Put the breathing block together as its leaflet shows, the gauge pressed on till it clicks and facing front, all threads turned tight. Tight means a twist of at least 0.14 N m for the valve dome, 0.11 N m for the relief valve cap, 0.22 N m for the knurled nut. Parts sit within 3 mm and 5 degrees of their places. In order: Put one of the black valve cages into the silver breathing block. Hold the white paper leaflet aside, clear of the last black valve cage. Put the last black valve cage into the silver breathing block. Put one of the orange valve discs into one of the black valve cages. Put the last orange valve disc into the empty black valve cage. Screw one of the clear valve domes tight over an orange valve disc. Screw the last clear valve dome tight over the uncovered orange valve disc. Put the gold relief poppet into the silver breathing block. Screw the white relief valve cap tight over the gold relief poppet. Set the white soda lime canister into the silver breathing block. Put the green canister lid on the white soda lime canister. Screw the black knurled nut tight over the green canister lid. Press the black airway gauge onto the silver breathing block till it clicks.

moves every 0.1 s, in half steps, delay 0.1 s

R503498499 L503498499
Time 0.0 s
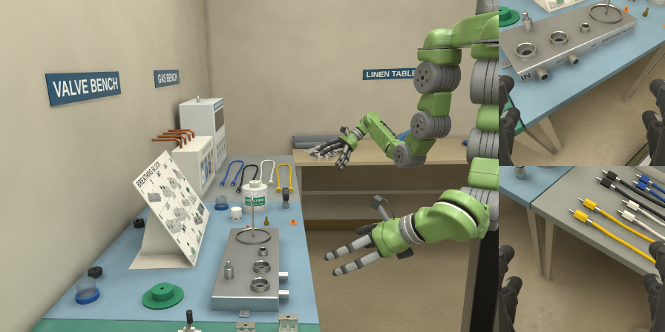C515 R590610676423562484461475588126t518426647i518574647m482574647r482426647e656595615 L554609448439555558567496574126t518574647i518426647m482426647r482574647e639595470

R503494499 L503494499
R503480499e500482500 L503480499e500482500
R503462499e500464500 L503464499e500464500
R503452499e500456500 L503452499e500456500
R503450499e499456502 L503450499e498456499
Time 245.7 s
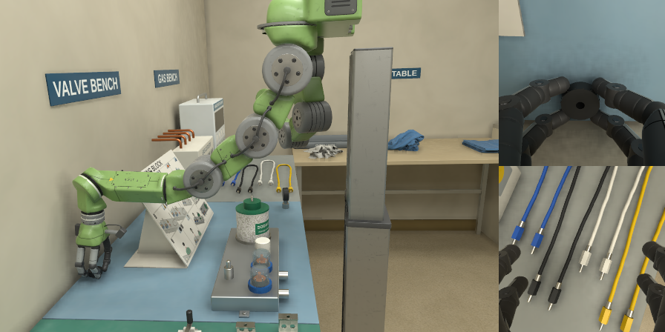C515 R509593690485588546596500529119t519432646i518567647m482567647r482433646e539566592 L387639490489599501490500400020t518517646i518480646m482481646r482516647e470571481

L501488498t500496498i500507498m500507498r500493497
L501478498t500491496i500514495m500514495r500486494
L504472498t500489496i500517494m500517494r500484493
L504472498t500492497i500512495m500512495r500488495
L501478498
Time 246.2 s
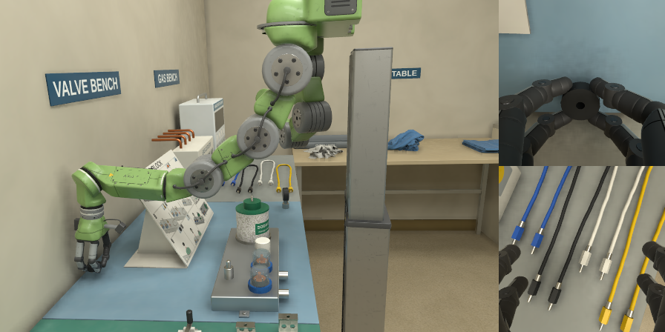C515 R509593690485588546596500529119t519432646i518567647m482567647r482433646e539566592 L387634490489599501490500400016t519515646i518483646m482483646r482514646e471571481

L501488498i500512496r500488495
Lt500492497i500512496m500512496r500487495
hold
Lt499491496i500513495
L502492497500498500500i500514495m500513495r500486494
L507470490501486498500m500514495
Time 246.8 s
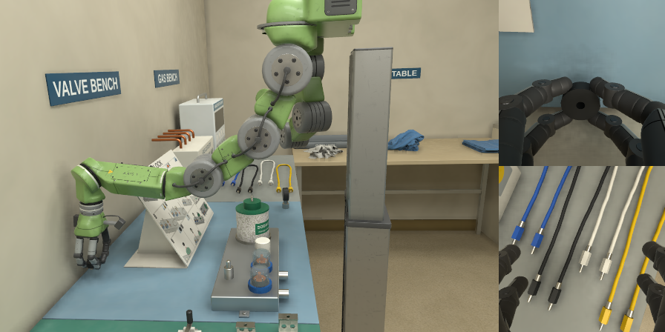C515 R509593690486588546596500529119t519432646i518567647m482567647r482433646e539566592 L387633490489599501491500400016t519515646i518483646m482483646r482514646e471570481

L513442480504470498500t500491496i500515494
L521412468504452498500t500490496i500516494m500515494r500485494
L524390461505442496500t500489496i500517493m500517493r500483493
L524380456506436494500
L527382460507434493500
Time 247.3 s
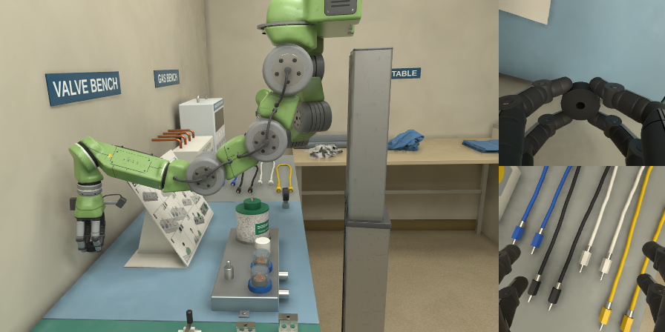C515 R509593690486588546596500529119t519432646i518567647m482567647r482433646e539566592 L391615484490600501523503403015t519514645i518483646m482484645r482513646e472568479

L534398467506426492500
L541416474506420492500
L549438484506416492500
L555458496506416492500
L558474503503416492500
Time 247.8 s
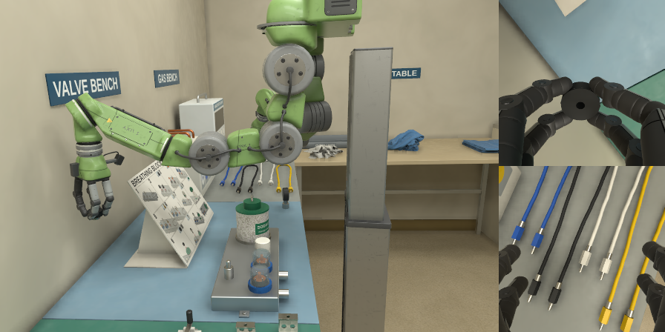C515 R509593690486588546596500529119t519432646i518567647m482567647r482433646e539566592 L400590477495600502581505442015t519514646i518483646m482484645r482513646e476554476

L558484507503418492500
L549494509503432492500
L538498508502448494500
L519500503501472496500e512498501
hold
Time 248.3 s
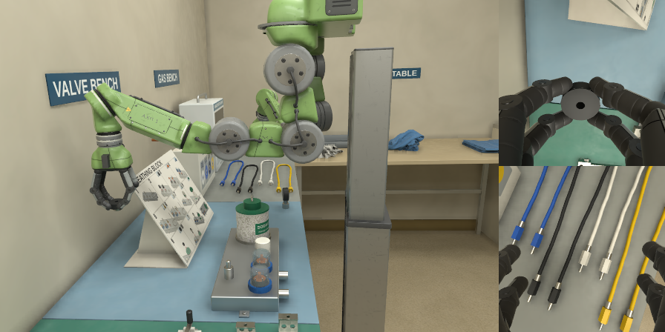C515 R509593690485588546596501529119t519432646i518567647m482567647r482433646e539566592 L414586479499600502600501505015t519514646i518483646m482484645r482513646e488546476

hold
L501498498500500500500
hold
B496497500
B490491500
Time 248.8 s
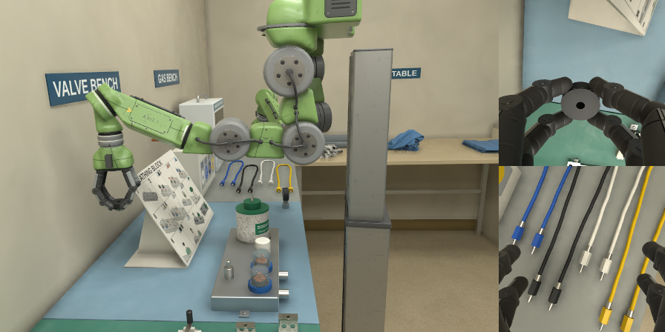C515 R509593690486588546596500529119t519432646i518567647m482567647r482433646e539567592 L414586479500600502600500509015t519514646i518483646m482484645r482513646e488547476

B483484500
B476478500
B469473500
Lt499489495i501517493m501516493r501484493 B464468501
Li501517493m501516493r501484493 B459463501
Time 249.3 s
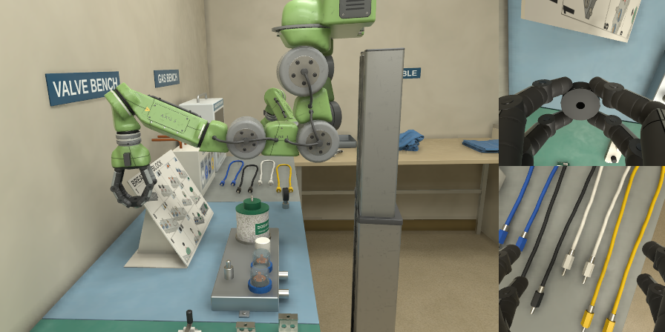C515 R521593696486588546596500529119t519432646i518567647m482567647r482433646e552567599 L426586485500600502600500509015t519514646i518483646m482484645r482513646e501547483

Li501517493m501516493r501484493 B455460501
Li501517493m501516494r501484493 B452458500
Li501517493m501516494r501484493 B451456500
Li501517493m501516494r501484493 B450455500
Li501518492m501516493r501484493 B450455501
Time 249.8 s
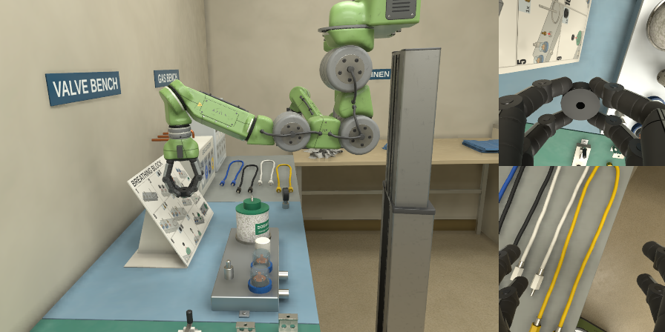C515 R550593712485588546596500530119t519432646i518567647m482567647r482433646e581567615 L456586501500600502600500509015t519514645i518483646m482484645r482513646e530547499

Li501518492m501516493r501484493 B451456501
Li501517493m501516493r501484493 B453458501
Li501517493m502516493r502484493 B455460500
Li502517493m502516493r502484493 B459464500
Li502517493m502516494r502484493 B464468500
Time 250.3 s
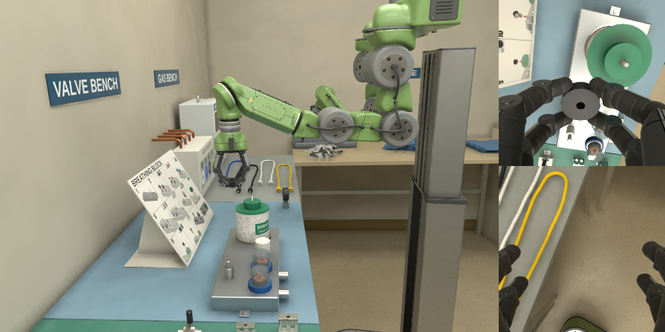C515 R582594730485588546595501530119t519432646i518567647m482567647r482433646e612567632 L488585518500600501600500510015t519514645i518483645m482484645r482513646e561547516

Li502517493m502516494r502484493 B470473501
Li502517493m502516494r502484493 B477479501
Li502517493m502516493r502484493 B483485500
Li502517493m502516493r502484493 B490491500
Li502517493m502516493r502484493
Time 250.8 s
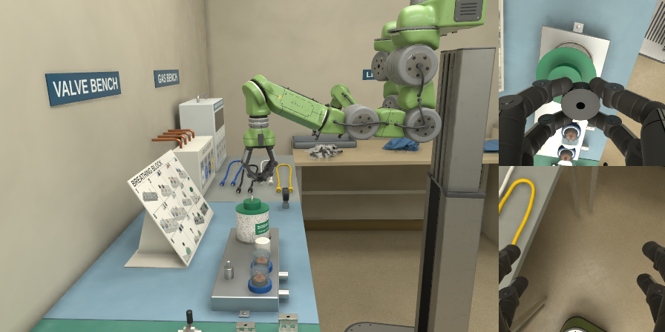C515 R600594740485588545595501530119t519432646i518567647m482567647r482433646e629567642 L506585528499600501600501510015t519514645i518483645m482484645r482513646e579547526

Li502517493m502516494r502484493
Li502517493m502516494r502484493
Lt499489495i502517493m502516494r502484493
Li502517493m502516493r502484493
Li502517493m502516493r502484493
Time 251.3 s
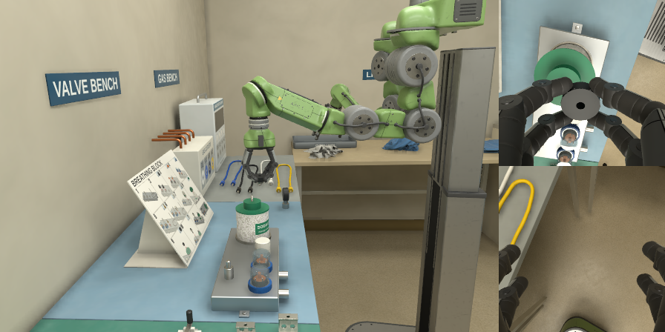C515 R599593740485588546595500530119t519432646i518567647m482567647r482433646e630567643 L506586528500600502600500510015t519514645i518483645m482484645r482513646e580547527

Li502517493m502516493r502484493
Li502517493m502516493r502484493
Li502517493m502516494r502484493
Li502517493m502516494r502484493
L499500497500494500500i502517493m502516494r502484493
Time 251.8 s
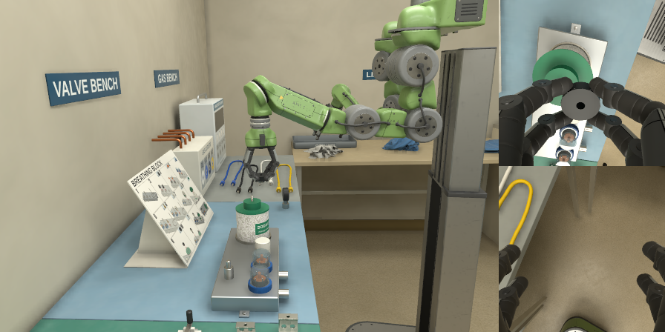C515 R600593740485588546595501530119t519432646i518567647m482567647r482433646e630567643 L507586528500600502600500510015t519514645i518483645m482484645r482513646e580547527

L499502497501480498500i502517493m502516493r502484493e494502501
L498502496499462497500i502517493m502516493r502484493
L494506494501442496500i502517493m502516493r502484493e488494499
L490508493501430496500i502517493m502516493r502484493
L488510492499426494500i502517493m502516494r502484493
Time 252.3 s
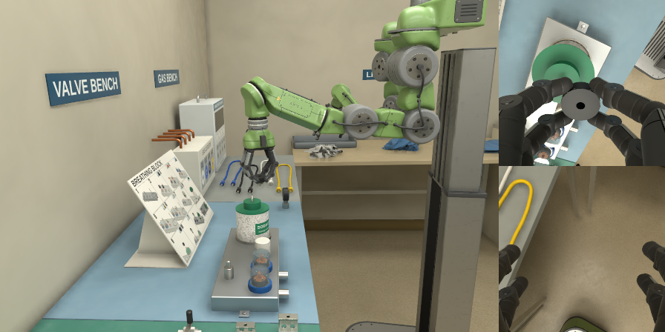C515 R600593740485588546595501530119t519432646i518567647m482567647r482433646e630567643 L505587528502600502593498537015t519514645i518483645m482484645r482513646e578546526

L488508492499424494500i502517493m502516494r502484493
L490508493496424495500i502517493m502516494r502484493
L490508493496426495500i502517493m502516493r502484493
L490508493496426495500i502517493m502516493r502484493
L491508492496426495500i502517493m502516493r502484493
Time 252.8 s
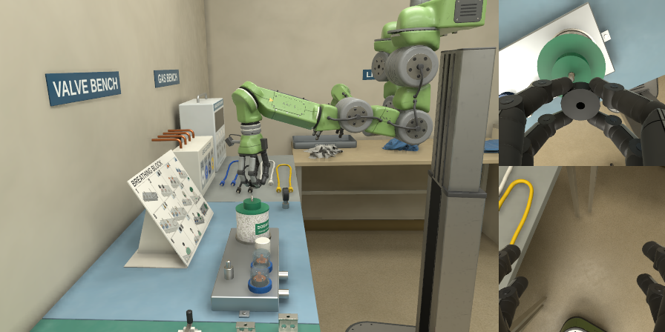C515 R600593740485588546595500530119t519432646i518567647m482567647r482433646e630567643 L502590526506600502546495589015t519514645i518483645m482484645r482513646e574541526

L491510492494424494500i502517493m502516494r502484493
L490508493494430494500i502517493m502516494r502484493
L492506494495442497500i502517493m502516494r502484493
L496504495497458498500i502517493m502516493r502484493
L501502498498480499500i502517493m502516493r502484493
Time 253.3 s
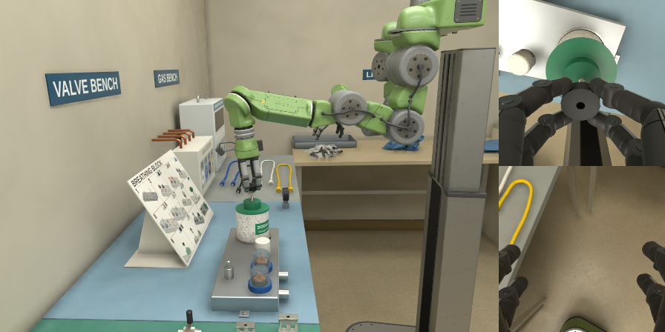C515 R600593740485588546595500530119t519432646i518567647m482567647r482433646e630567643 L499592525510599503481499598015t519514645i518483645m482484645r482513646e570535525

L503498499i502517493m502516493r502484493
L503498499i502517493m502516494r502484493
Li502517493m502516494r502484493
Li502517493m502516494r503484493
L502504501i503517493m503516493r503484493
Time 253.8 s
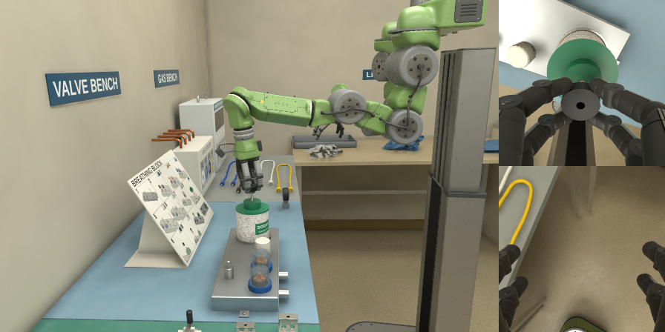C515 R600593740485588546595501530119t519432646i518567647m482567647r482433646e630567643 L499593524510599503473500596015t519514645i518483645m482484645r482513646e569535525

L503508502i503517493m503516493r503484493
L504512501i503517493m503516493r503484493
L503514499i503517493m503516494r503484493
L503516499i503517493m503516494r503484493
L503516499i503517493m503516494r503484493
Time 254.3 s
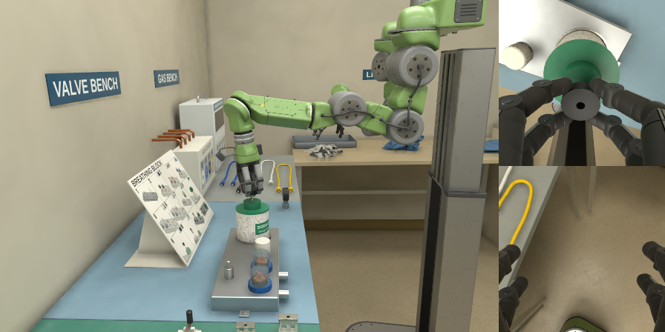C515 R600593740485588546595501530119t519432646i518567647m482567647r482433646e630567643 L499596525510599503473500596015t519514645i518483645m482484645r482513646e570536525

L501512498i503517493m503516493r503484493
L501508498t498489495i503517493m503516493r503484493
L503504499i503517493m503516493r503484493
L501502498i503517493m503516493r503484493
Li503517493m503516493r503484493
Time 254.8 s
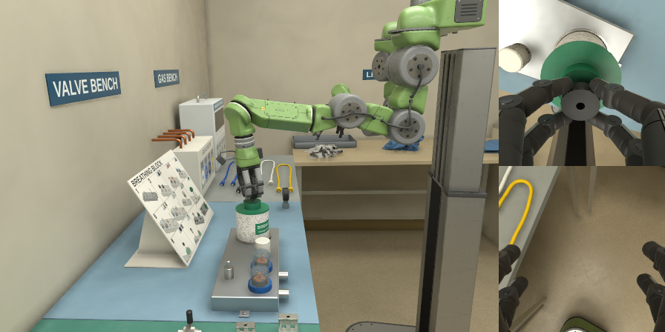C515 R600593740485588546595501530119t519432646i518567647m482567647r482433646e630567643 L499598525510599503473500596015t518514645i518484645m482484645r482513646e570538525

Li503517493m503516493r503484493
L501502498500506500500i503517493m503516493r503484493
L501502498500530500500i503516493m503517493r503484493
L503502499500556500500i503517493m503517493r503484493
L503502499500578500500i503516494m503516494r503484494
L503502499501594498500i503516494m503516494r503484494
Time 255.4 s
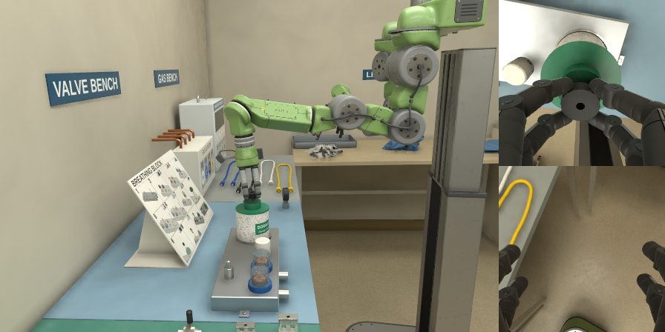C515 R600593740485588546595501530119t519432646i518567647m482567647r482433646e630567643 L499598525510600500502500600015t518514645i518484645m482484645r482513646e570539526

L503502499501600498500i503516493m503516493r503484493
L503502499500602500500i503516494m503516494r503484493
L503502499500602500500i503516494m503516494r503484493
L503502499498600499500i503516494m503516494r503484493
L503502499500600500500i502516494m502516494r503484493
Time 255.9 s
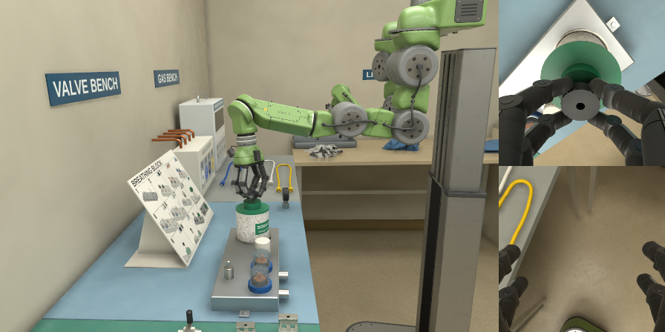C515 R600593740485588546595501530119t519432646i518567647m482567647r482433646e630567643 L499598525506599492581500558015t518514645i518484645m482484645r482513646e571545528

L504502498500602500500i502516494m502517494r502484493
L504502498500602500500t500489496i502516494m502517494r502484493
L504502498498602499500i502516493m502517493r502484493
L504502498498600499500i502516493m502517493r502484493
L504502498500600500500i502517493m502516493r502484493
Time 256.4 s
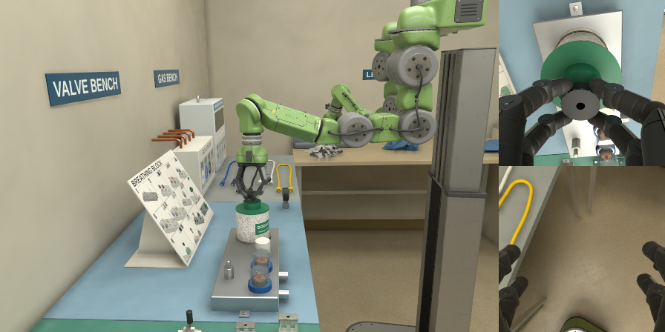C515 R600593740485588546595500530119t519432646i518567647m482567647r482433646e630567643 L499598525497599490595500468014t519514645i518483645m482484646r482513646e576553528

L502502497500600500500i502516493m502516493r502484493
L502502497500600500500i502516494m502516493r502484493
L502502497500602500500i502516494m502516494r502484493
L501502498500602500500i502516494m502516494r502484493
L501502498499600502500i502516494m502516494r502484493
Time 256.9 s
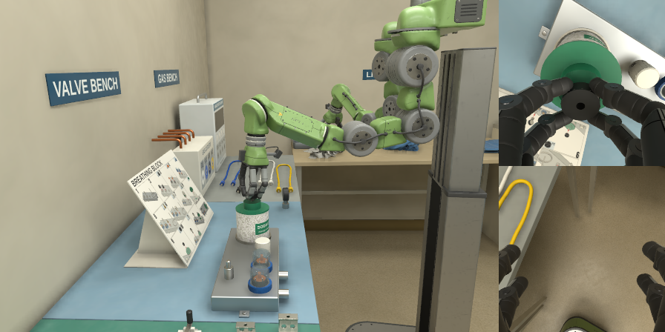C515 R600593740485588546595501530119t519432646i518567647m482567647r482433646e630567643 L499598525490599497529500404014t519514645i518484645m482484645r482513646e579559526

L501502498499600502500i502516494m503516494r503484493
L501502498498600499500t499489495i503516493m503516493r503484492
L501502498498600499500i503516494m503516493r503484493
L501502498500600500500i503516494m503516493r503484493
L501502498500600500500i503516494m503516494r503484493
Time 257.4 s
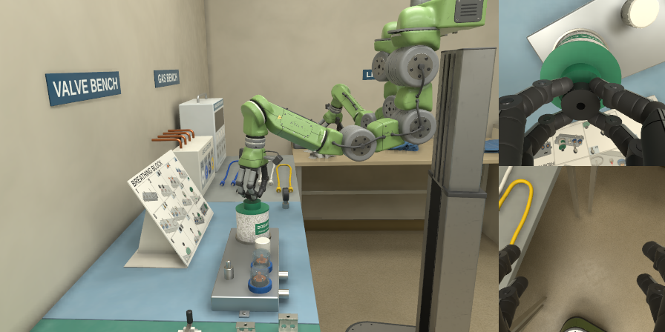C515 R600593740485588546595501530119t519432646i518567647m482567647r482433646e630567643 L499599525491599506440499420014t519514645i518484645m482484645r482513646e577562525

L501502498500600500500i503516494m503516494r503483493e483494493
L501502498500600500500i503516494m503516494r503483493
L501502498500600500500i503516494m503516494r503484493
L501502498500600500500i503516494m503516494r503483493
L500502500500600500500i503516494m503516494r503483493
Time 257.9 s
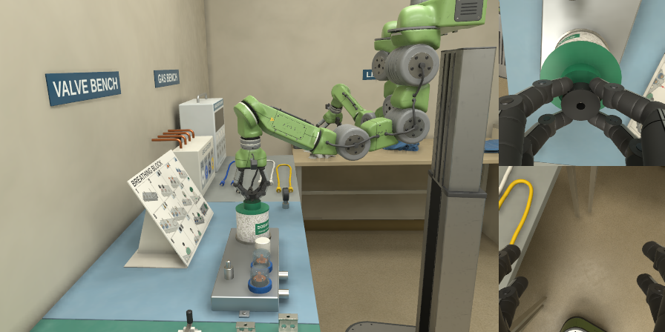C515 R600593740485588546595501530119t519432646i518567647m482567647r482433646e630566643 L499599525500599510400500502014t519514645i518484645m482484645r482513646e572561523

L500502500500588500500i503516494m503516493r503483493
L501502498502550501500i503516494m503516493r503484493
Li503516494m503516493r503484493
Li503516494m503516493r503484493
Li503516494m503516494r503484493
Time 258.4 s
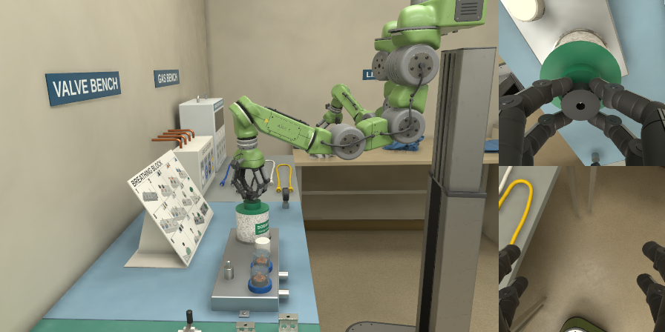C515 R600593740485588546595501530119t519432646i518567647m482567647r482433646e630566643 L499599525504599510413499550016t519515645i518482645m482483646r482514646e569560523

Lt499493497i502511496m502511496r502489496
Lt500498499i500503499m500503499r500497499
Lt500501500i500499500m500499500r500501500
Lt500501500i500499500m500499500r500501500
Lt500502500i500499500m500498500r500502500
Lt500503500i500498500m500498500r500502500
Lt500508500i500493500m500493500r500510500
L503498499500500500500t500511501i500488501m500489501r500514500
L503498499i500491501
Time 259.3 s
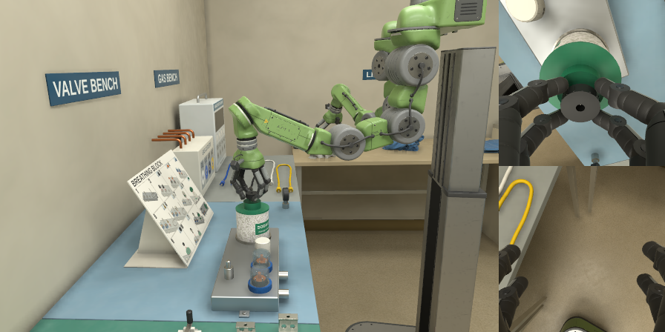C515 R600593740485588546595500530119t519432646i518567647m482567647r482433646e630567643 L499599525505599510413499550028t519521645i518477646m482477646r482521646e569561523

Li500496501m500496501r500505501
L501498498498492499500r500501500
Re500502500 L501498498497472498500e502486501
L503498499495448497500
L503498499496426495500
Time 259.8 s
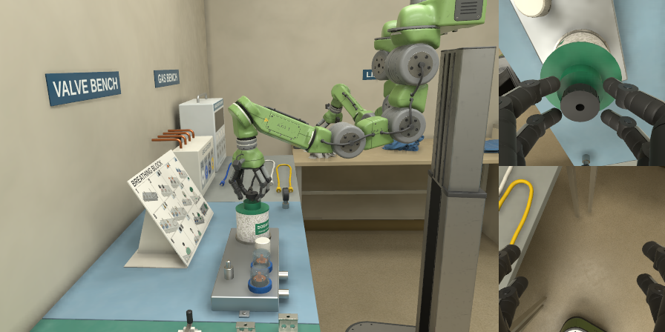C515 R600593740485588546595500530119t519432646i518567647m482567647r482433646e630567643 L499599525505600509407501537041t519528646i518471647m482471647r482529646e569559524

L503498499494412494500
L504496498493406496500
L503496499493406496500
L503498499493406496500
L501498498493406496500
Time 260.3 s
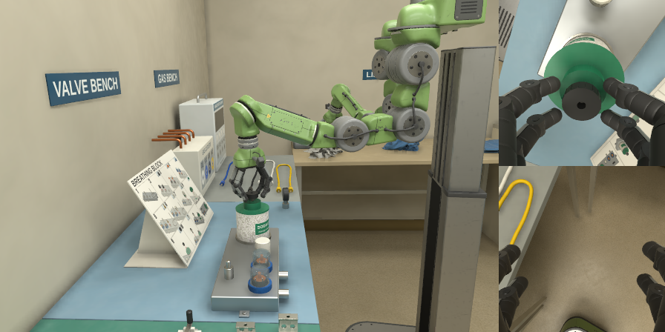C515 R600593740485588546595500530119t519432646i518567647m482567647r482433646e630567643 L499598525503600506416506447041t519528646i518471647m482471647r482529646e572554524

L503498499495406497500
L503496499496406499500
L503496499496406499500
L503498499497406498500
L503498499497406498500
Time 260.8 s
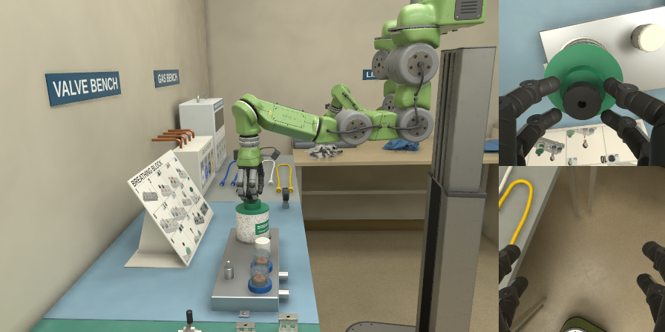C515 R600593740485588546595500530119t519432646i518567647m482567647r482433646e630567643 L499598525501600503480503402041t519528646i518471647m482471647r482529646e574550525

L503498499496406499500
L501498498496406499500e503496502
L502498497497406501500
L503498499499406502500e502500501
Re500496500 L503498499499406502500e502504501
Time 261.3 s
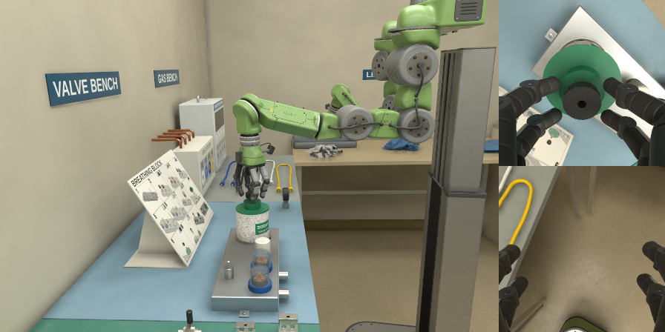C515 R600593740485588546595500530119t519432646i518567647m482567647r482433646e630567643 L499598525500600500564500423041t519528646i518471647m482471647r482529646e575547526

L501498498500404500500e497504501
L501498498500404500500
L504500498500406500500e500498500
L503498499502406501500
L501498498502406501500
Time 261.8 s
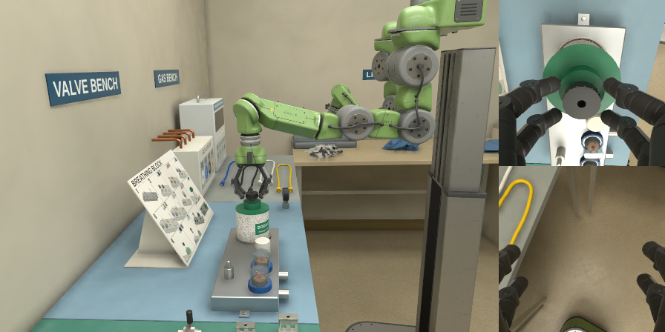C515 R600594740485588546595500530119t519432646i518567647m482567647r482433646e630567643 L499598525500600500600500503041t519528646i518471647m482471647r482529646e575547526

L501498498500406500500
L501500498500404500500
L503500499500406500500
L504498498500406500500
L501498498502404501500
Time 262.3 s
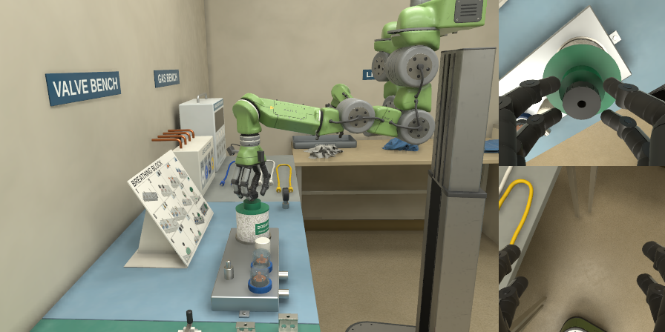C515 R600593740485588546595500530119t519432646i518567647m482567647r482433646e630567643 L499598525500600500560500580041t519528646i518471647m482471647r482529646e576542526

L501498498502406501500
L503500499500406500500
L503500499500406500500
L501498498500418500500
L502498497500452500500
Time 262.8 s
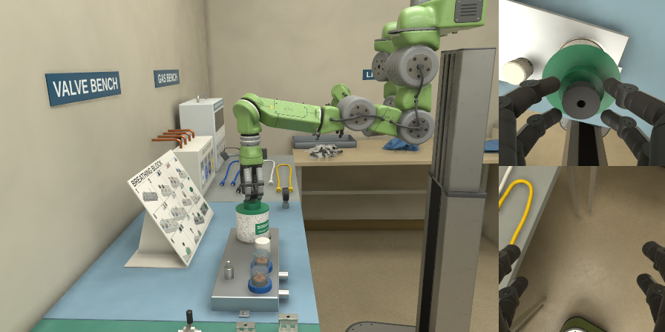C515 R600593740485588546595500530119t519432646i518567647m482567647r482433646e630567643 L499598525500600500476500597041t519528646i518471647m482471647r482529646e576540526

hold
hold
Li500501500m500502500
Lt500494500i500507500m500507500r500494500
Lt500489500i500512500m500511500r500489500
Lm500506500r500489500
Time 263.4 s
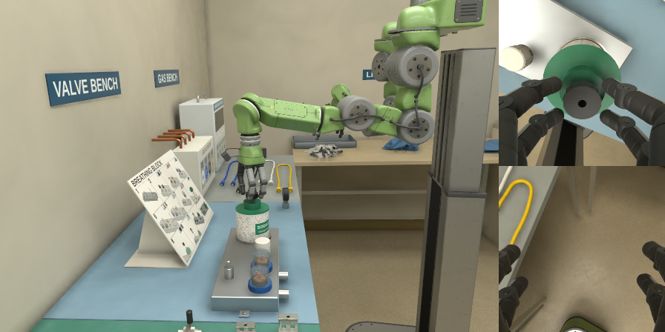C515 R600593740485588546595500530119t519432646i518567647m482567647r482433646e630567643 L499598525500600500463500593034t519525646i518475647m482475647r482526646e576540526

Lt500496500i500505500m500506500r500496500
Li500502499m500503499r500499500
Lt500496498i500507497m500509497r500494498
Lt500493498i500510496m500511496r500490497
Li500509497m500509497r500492497
L502498501500520500500t500494498i500510497m500509497r500491497
L502498501500548500500t499493497i500511496m500511496r500489496
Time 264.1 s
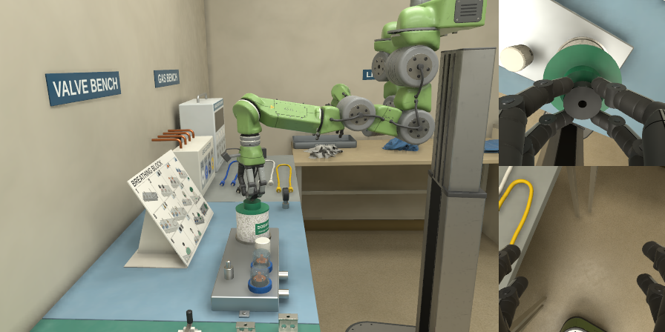C515 R600593740485588546595500530119t519432646i518567647m482567647r482433646e630567643 L499598525500600500463500593016t519516646i518484645m482485646r482517646e576540526

L501498498500576500500i500513496m500512496r500488496
L503498499500598500500i500513495
L503498499500606500500t500492497i500514495m500513495r500487495
L503498499500610500500t500490496i500515494m500515494r500486494
L503498499500612500500r500485494
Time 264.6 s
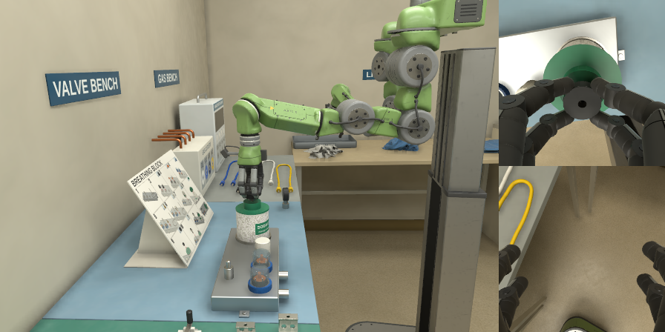C515 R600593740485588546595500530119t519432646i518567647m482567647r482433646e630567643 L499598525500600500535500593015t519516645i518485646m482485646r482516646e576543526

L503498499500612500500m500514494r500486494
L503498499500612500500t499492497i500514495m500513495r500487495
L503498499500610500500
L503498499500610500500t499493497i500512495m500512495r500488495
L503498499500612500500t500493498r500489496
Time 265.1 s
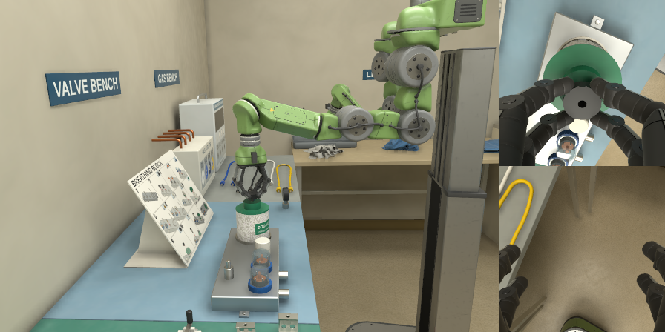C515 R600593740485588546595500530119t519432646i518567647m482567647r482433646e630567643 L499598525500600500599500515014t519515645i518485646m482485646r482516646e575548526

L503498499500610500500m500511496
L503498499500610500500
L503498499500612500500t499494497i500510496m500510496r500490496
L503498499500610500500t499496498i500509497m500508497r500492497
L504498498500610500500i500508497m500507497r500493497
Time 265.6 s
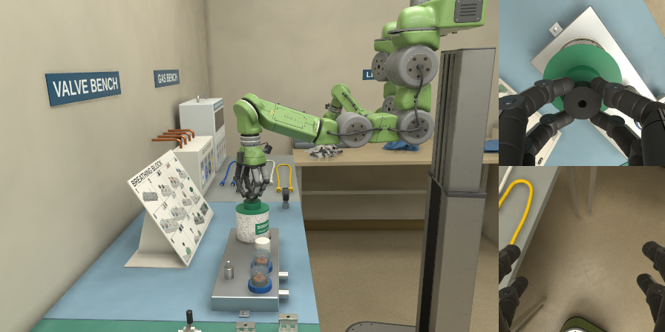C515 R600593740485588546595500530119t519432646i518567647m482567647r482433646e630567643 L499598525500600500562500421014t519515646i518485646m482485646r482516646e575552526

L502498497500610500500t500494498i500510496m500509496r500491496
L501498498500610500500t500491497i500514495m500514495r500486495
L501498498499610502500t500489496i500517493m500516493r500484494
L501498498499612502500e497504501
L501498498500612500500t499492497i500515494m500514494r500486495
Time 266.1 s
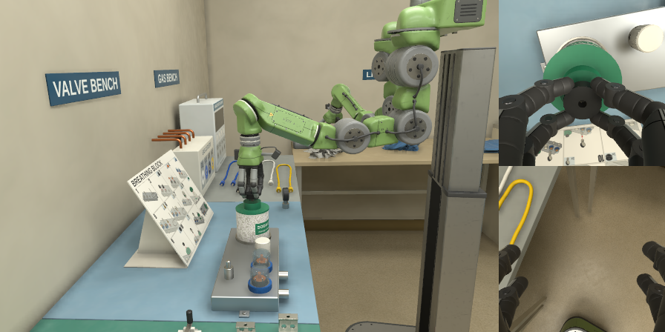C515 R600593740485588546595501530119t519432646i518567647m482567647r482433646e630567643 L499598525500600500463500407014t519515645i518485646m482486646r482516645e573557526

L501498498500610500500t499493497i500513495m500512495r500489496
L501498498499610502500t499494498i500511496m500510496r500490496
L501498498499612502500t499495498i500510496m500509497r500491497
L501498498500612500500
L501498498500610500500i500509497m500509497r500492497
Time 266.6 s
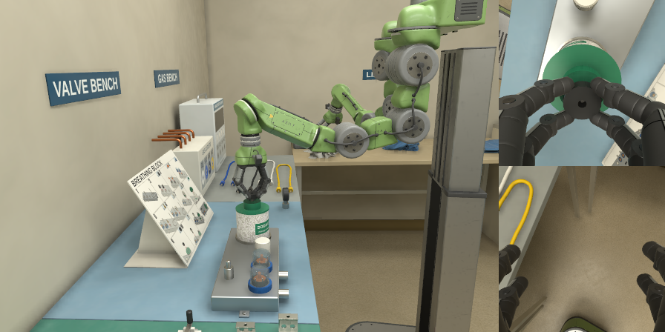C515 R600593740485588546595501530119t519432646i518567647m482567647r482433646e630567643 L499598525500600500401500486015t519515646i518485646m482485646r482516646e572560526

L501498498500608500500
L501498498500578500500t500495498
L503498499500532500500
hold
hold
